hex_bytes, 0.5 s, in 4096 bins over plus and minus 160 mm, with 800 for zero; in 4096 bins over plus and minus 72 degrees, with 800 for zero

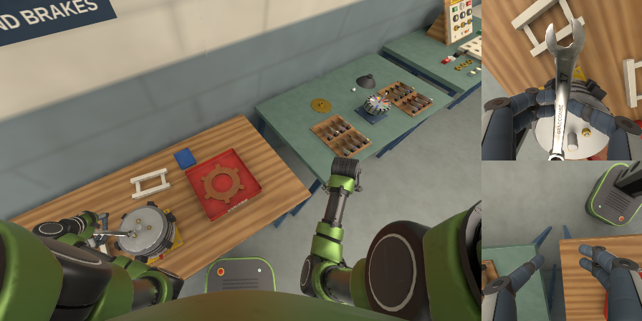R 406 794 354, 0 100 0, -84 0 -54, 52, tips 0 -35 145, 12 34 146, -12 34 147. L -529 801 154, 0 100 -4, 5 4 100, 12, tips 0 14 129, 12 -15 129, -12 -14 130. Base. Camera 1817, 0 85 52, 100 0 0

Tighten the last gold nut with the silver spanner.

8008008008008008009568008008008008008008008008008217D18F57FE7FE7AAFF0800800800800800800800800800800800800
